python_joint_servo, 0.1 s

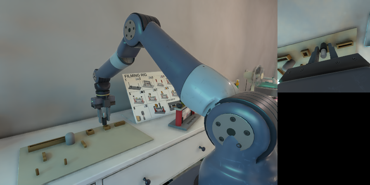R joints -3 60 53 0 66 2, 659 36 965, 1 0 -100, 3 -100 0, 32. Torso joints 585. Base. Camera -45 331 1263, 79 -58 -21, -59 -80 -1
arm.servo_j([-0.058, 1.042, 0.933, 0.002, 1.155, 0.032])
arm.gripper.move(0.032)
torso.move(0.585)
base.move(0.000, 0.000, 0.000)

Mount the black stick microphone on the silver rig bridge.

arm.gripper.move(0.012)
